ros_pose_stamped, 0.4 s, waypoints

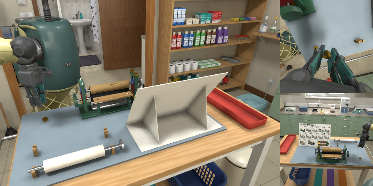R 591 -413 1018, -1 0 -100, 44 -90 0, 19. Base. Camera 1389 -724 1439, -54 70 -46, 79 61 0
pose: {position: {x: 0.5907, y: -0.4125, z: 1.0183}, orientation: {x: -0.974, y: -0.226, z: 0.002, w: 0.002}}
gripper: {position: 0.0195}
base: {forward: 0.0000, left: 0.0000, turn_left: 0.000}

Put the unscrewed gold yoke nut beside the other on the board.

pose: {position: {x: 0.5895, y: -0.4141, z: 0.9286}, orientation: {x: -0.987, y: 0.161, z: -0.002, w: -0.001}}
gripper: {position: 0.0103}
